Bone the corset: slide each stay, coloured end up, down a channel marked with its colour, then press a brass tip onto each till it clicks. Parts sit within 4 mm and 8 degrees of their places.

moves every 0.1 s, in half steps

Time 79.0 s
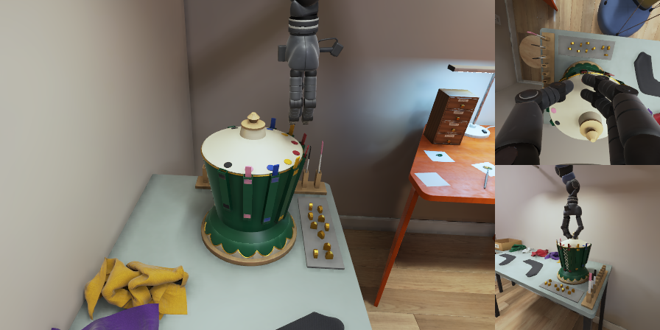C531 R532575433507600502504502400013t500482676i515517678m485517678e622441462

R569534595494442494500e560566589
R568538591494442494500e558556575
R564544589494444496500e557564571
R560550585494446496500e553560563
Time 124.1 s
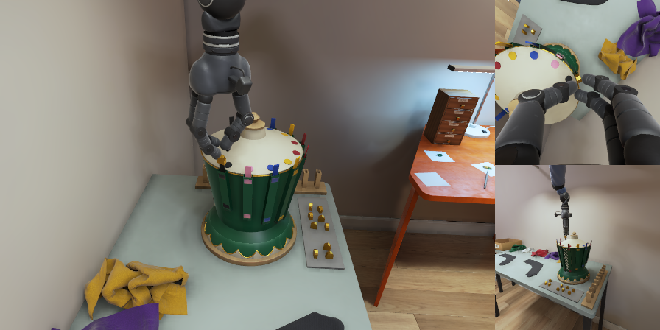C531 R488575395498600503413500451000t500489674i515517678m485505674e583458440

R558446503500502500500t500497501i500500499m500507502e545462524
R590452510500504500500t500495502m500508503e566464549
R613462515498508500500t500495502m500509503e579472568
R625472522498510500500t500496502i500500501e588480578
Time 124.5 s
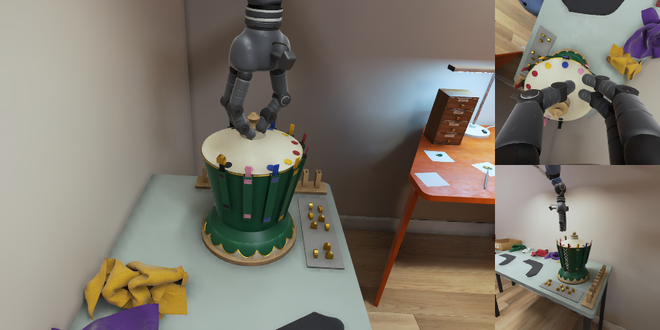C531 R507566398497600503411499455009t500484676i515517677m485514677e597450449

R627486530498510500500t500497501m500504501e590492582
R624504536498512500500m500502501e590506582
R618526544496514500500e588520582
R612542549496514498500m500501501e584530582
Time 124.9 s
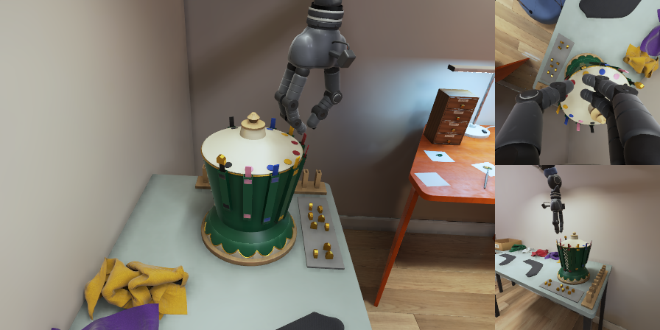C531 R533568406495600502407496463012t500482676i515517678m485516678e617449466

R601558557498512498500e576540578
R593570561498512500500e574552576
R583578562498512500500e571560571
R575582564498512500500e567564567
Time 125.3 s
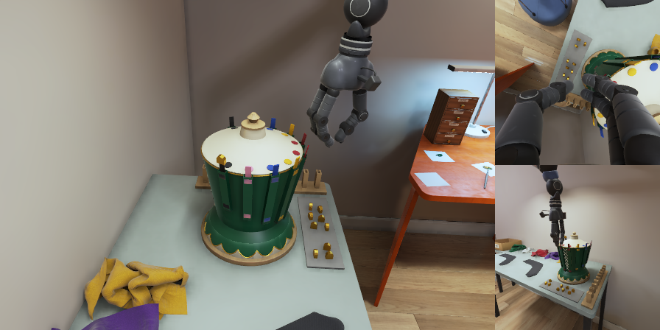C531 R551584420495600500404495471013t500482676i515517678m485517678e633459482

R565592561498512500500e557570561
R555598559498514500500e551574557
R536608550498514502500e534582548
R514614541498512502500e510584537
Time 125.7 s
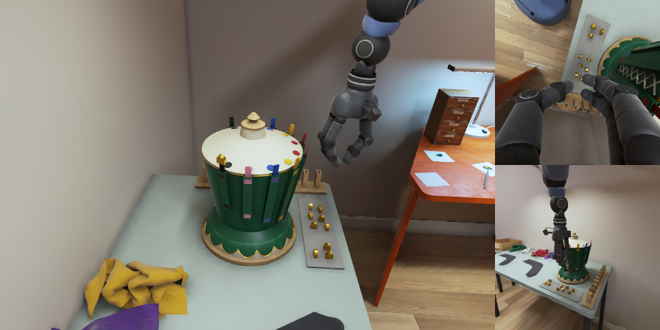C531 R561605432494600499402494480013t500482676i515517678m485517678e643474493

R483616523500510502500e473586521
R457612510500510502500e450578508
R446600497500508502500
R448586496
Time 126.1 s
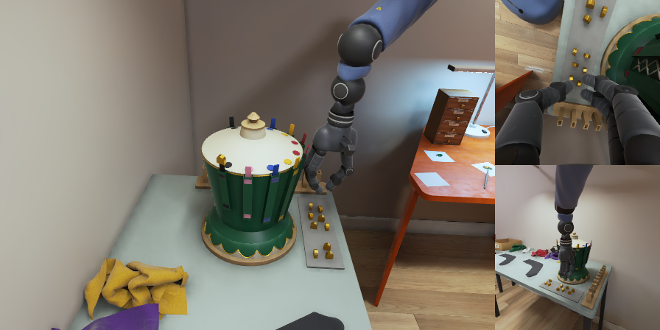C531 R554626434494600498401494486013t500482676i515517678m485517678e634489495

R460568494500502502500
R472552495
R484536495e480528497
R494524496
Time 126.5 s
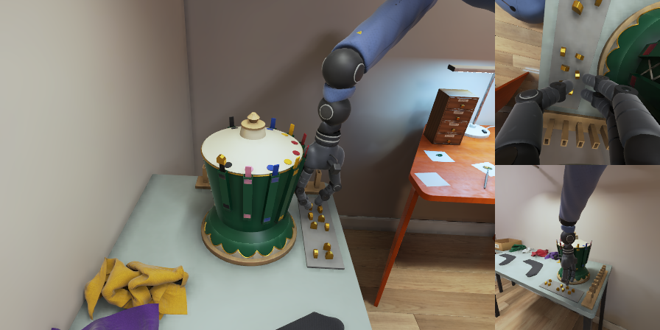C531 R548639434494600498401493487013t500482676i515517678m485517678e626499494

R498510498
hold
R500496498
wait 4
R500496498
hold
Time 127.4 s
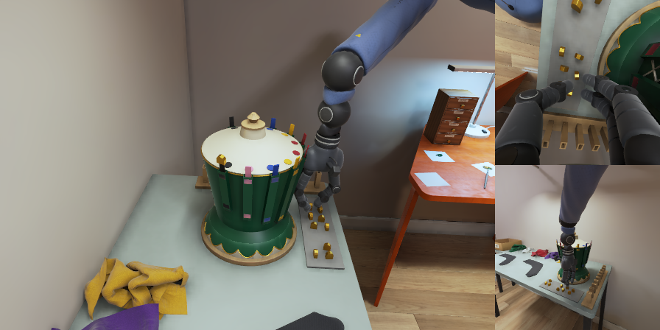C531 R548640434493600498401493487013t500482676i515517678m485517678e626500494

R500496498
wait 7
R498510496
R498524496502502500500
R498532496
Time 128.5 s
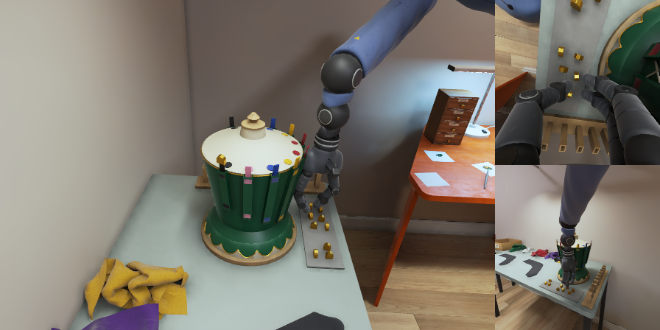C531 R548643434493600498401493487013t500482676i515517678m485517678e625501494

R500530496
R500522496
R500512498
R500504498
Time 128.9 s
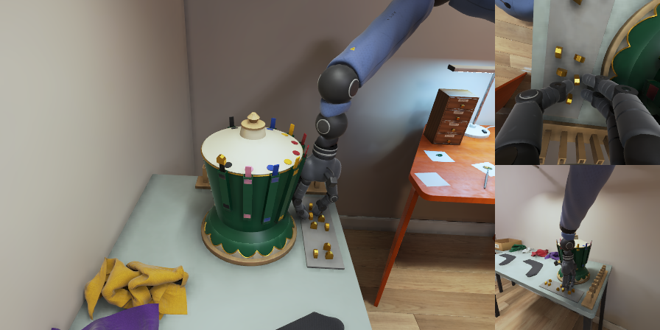C531 R548648434493600499401493488013t500482676i515517678m485517678e623505494

hold
R500498496
Rt500505500i500494500m500495500
hold
Ri500494499m500494499
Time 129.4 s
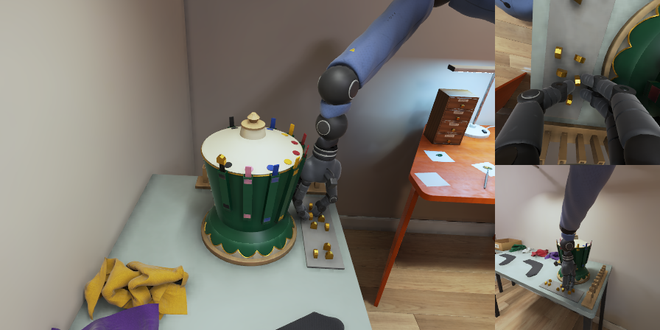C531 R548648434493600499401493488006t500485676i515514679m485514678e623506494

Rt500505500i500494499m500494499
Rt500499500i500499500m500495500
Rt500499500m500496500
Rt500513494i500489495m500492496
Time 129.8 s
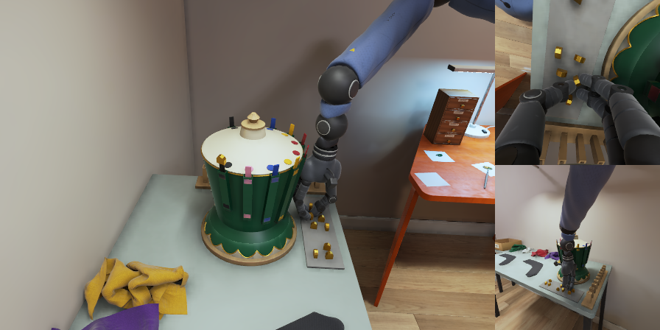C531 R548648434493600499401493488001t500486677i515512679m485508678e623506494

Rt500528485i500478489m500482490
Rt500536477i500470483m500476485
Rt500532479i500469483m500480488
Rt500531480i500468482
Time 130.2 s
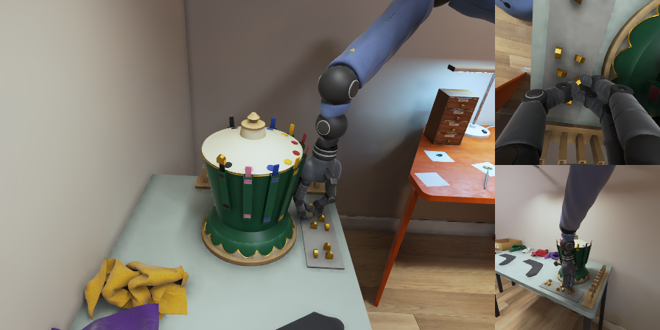C531 R548648434493600499401493488000t500492674i515511678m485500673e623506494

Rt500530481
Ri500467482
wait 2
R500480498e502486498
R500464498e506474498
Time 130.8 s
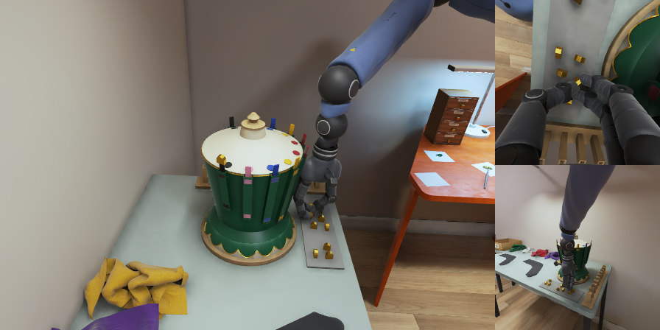C531 R548647434493600499401493488000t500492674i515511678m485500673e623504494

R502458498
R508458496
R520448497500498498500
R528432495500496498500e534456506
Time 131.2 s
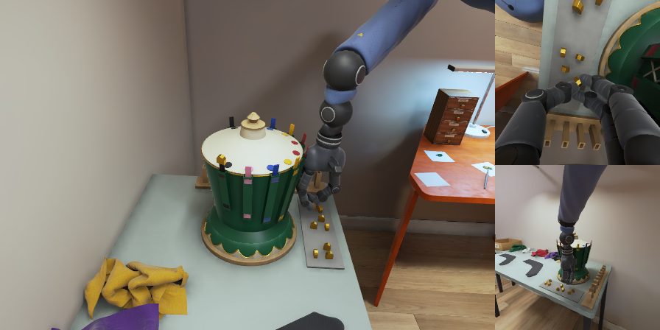C531 R549640434493600499401493488000t500492674i515511678m485500673e627498495

R531408485500492500500e538440502
R525390471500486500500e532428494
R516380457500482498500t500529482i500467481e521420485
R509378446502478496500
